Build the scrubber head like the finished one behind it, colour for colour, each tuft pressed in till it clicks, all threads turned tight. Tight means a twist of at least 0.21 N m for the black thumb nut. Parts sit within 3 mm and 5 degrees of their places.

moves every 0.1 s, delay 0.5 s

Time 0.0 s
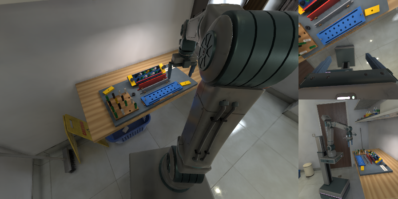C550 R546602374500600500599500515110e537522289 E491550

hold
B503500496
B510500485
B520499469
R501501502 B530499452
B538498440
B545497431
R501500500 B549496423
B552496421
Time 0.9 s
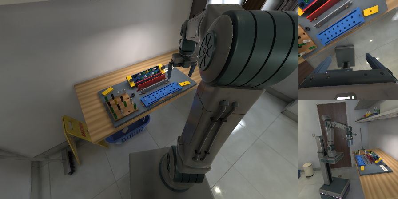C550 R546602375500600500599500515110e537522289 E491550

B552496422
B550497426
B544497432
B538498443
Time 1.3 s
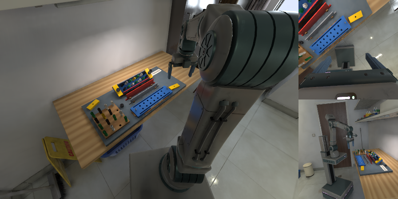C550 R546602374500600500599500515110e537522286 E491550

B530498455
B520499470
R499500500 B509499485
R499499498
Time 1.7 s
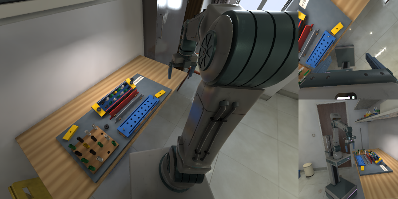C550 R546602374500600500599500515110e537522289 E491550

hold
R499500500
hold
hold
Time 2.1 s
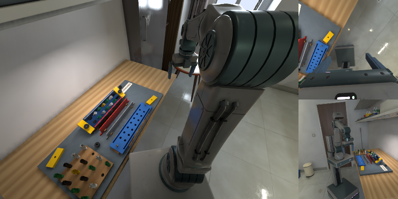C550 R546602374500600500599500515110e537522289 E491550

hold
B500500500 E505500
E525500
E556500
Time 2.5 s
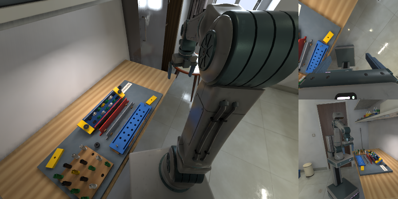C550 R546602374500600500599500515110e537522289 E491550

E592500
E620500
E635500
E632500
E613500
E579500
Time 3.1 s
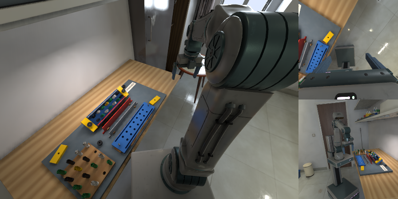C550 R562602369500600500600500504110e544522285 E498550

hold
hold
hold
hold
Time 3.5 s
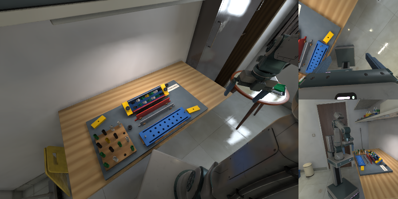C550 R628602314500600500586500448110e567522254 E531550

hold
hold
R499501501
R493504504500503500500
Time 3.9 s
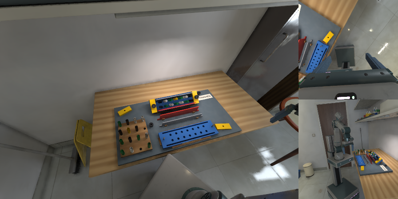C550 R640602294500600500577500436110e570522244 E540550

R484508510500505500500
R471514517500507500500
R461520523500509500500
R456523527500510500500
R455524528500511500500
R455524527500511500500
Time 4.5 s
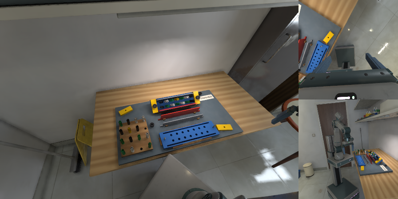C550 R638603295500600500575500434110e569522244 E540550

R454524527500512500460
R455523527500512500460
R455524528500513501460
R455524528501513501460
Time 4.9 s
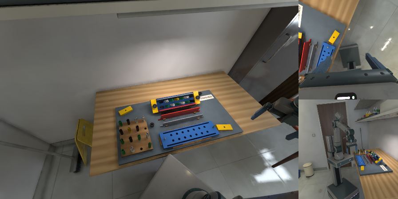C550 R623611304500600500566500425110e565522244 E540550

R455524528501513500460
R455523527500512500481
R455523527500511500500
R455523527500510500500
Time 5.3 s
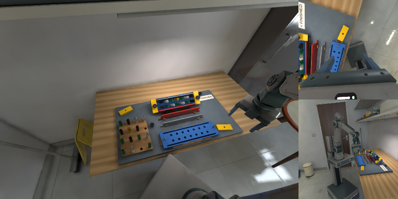C550 R602622316500600499551499414065e565522248 E540550

R456523527501510500500
R460521525501509500500
R465519522500507500500
R475513515
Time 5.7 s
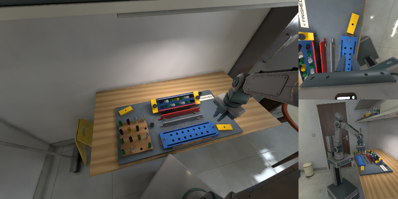C550 R586630326500600499537499407016e565524257 E540550

R484508509
R493503504501500501500
hold
hold
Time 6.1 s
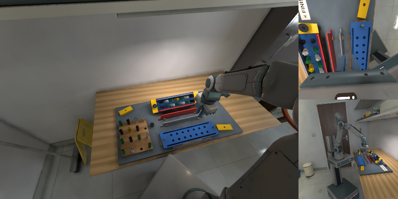C550 R569639336501600500525500403016e564527267 E540550

hold
R494512499
R488525497
R484533496
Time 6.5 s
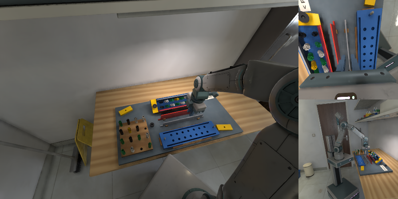C550 R563642340500600500523500403016e563529271 E540550

R485532496500501499500
R490528497
R496524499
R500515500
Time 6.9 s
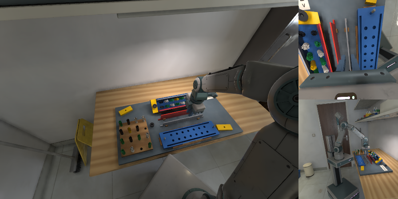C550 R561647339500600500523500403016e563530273 E540550

R501508500
R500503500
hold
hold
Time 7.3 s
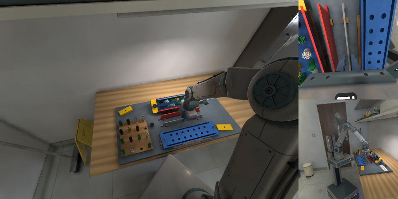C550 R557659338500600500522500403016e562533280 E540550

R500499500500500500484
hold
R500500500
hold
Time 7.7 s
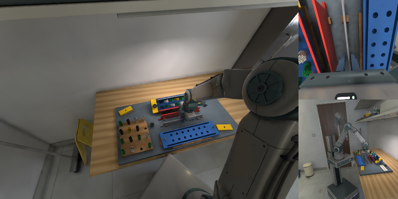C550 R557661338500600500522500403016e562534282 E540550

R500498501
R500490501
R500480498
R503471488501500499500
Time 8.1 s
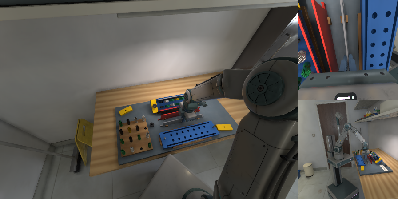C550 R557661338500600499523499403005e562534282 E540550

R507469476501500498500
R509478469501500498500
R508492471
R505505481
R503511491
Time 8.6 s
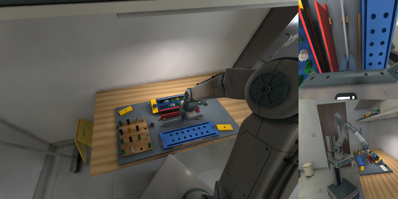C550 R557654336501600500523500403004e561531276 E540550

R501510497
R501506499
R500503500
hold
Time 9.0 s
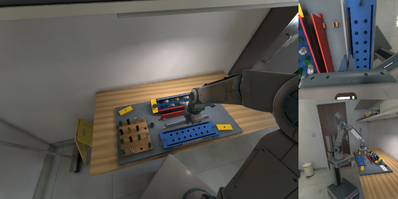C550 R560649326503600501523501403004e560526265 E540550

hold
hold
R501502499
R501504499
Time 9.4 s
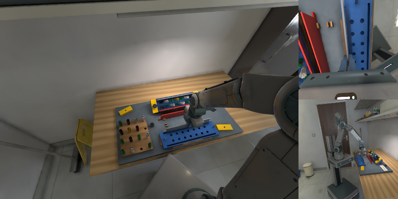C550 R561652325503600501523500403004e560527267 E540550

R501506499
R500506499
R498504499
R496503499
R496504500500500501500
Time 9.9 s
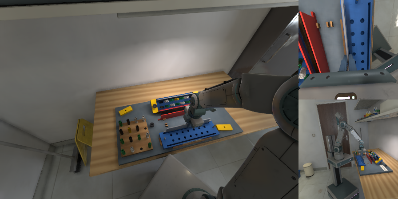C550 R561653325503600501523500403004e560527268 E540550

R498506500499500502500
R500508500499500502500
R501508500
R501506500500500501500
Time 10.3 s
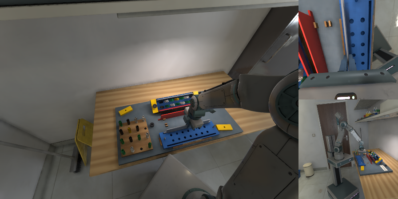C550 R560655325503600501523500403004e560528269 E540550

hold
hold
hold
R500501500500500500511
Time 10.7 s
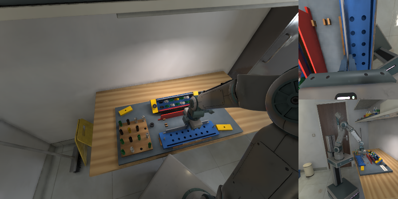C550 R560658325501600500523500403004e562529271 E540550

hold
hold
hold
R500494500
